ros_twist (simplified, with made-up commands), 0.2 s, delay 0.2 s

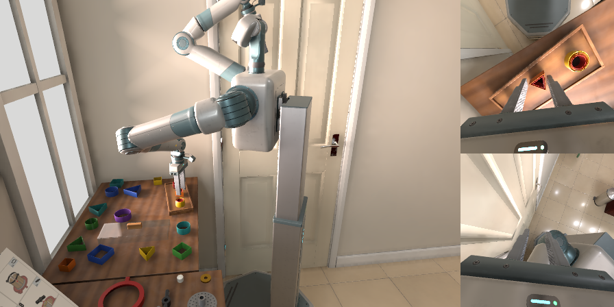R 107 -315 735, -32 -26 -91, -63 77 0, 41. L 465 -29 48, 1 0 -100, -9 100 0, 50. Base. Camera -245 1166 807, 31 -87 -38, -94 -33 -2

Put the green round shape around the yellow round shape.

right_twist: {linear: {x: -0.001, y: -0.002, z: 0.000}, angular: {x: 0.00, y: 0.00, z: 0.00}}
right_gripper: {position: 0.041}
left_twist: {linear: {x: 0.133, y: 0.181, z: 0.042}, angular: {x: 0.00, y: -0.01, z: 0.14}}
left_gripper: {position: 0.071}
cmd_vel: {linear: {x: 0.000, y: 0.000}, angular: {z: 0.00}}
